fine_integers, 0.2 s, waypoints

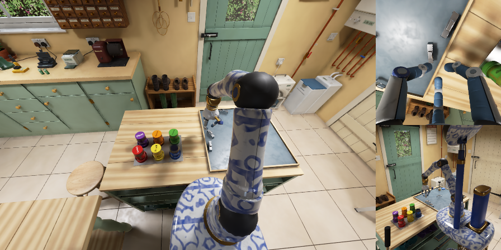R 530 -22 117, 0 0 -100, 13 99 0, 29, tips 0 -23 145, 19 11 145, -19 11 145. Base. Head -4 50. Camera 17 145 743, 64 -5 -77, -8 -100 0
52990,-2185,11736,2032,31340,56,2873,0,-2289,14547,1933,1123,14480,-1880,1114,14485,0,0,0,-767,8710

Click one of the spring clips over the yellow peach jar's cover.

53340,-4647,9259,2035,31297,-66,2577,0,-2242,14527,1944,1089,14551,-1892,1078,14554,4,-3,-1,-760,8712
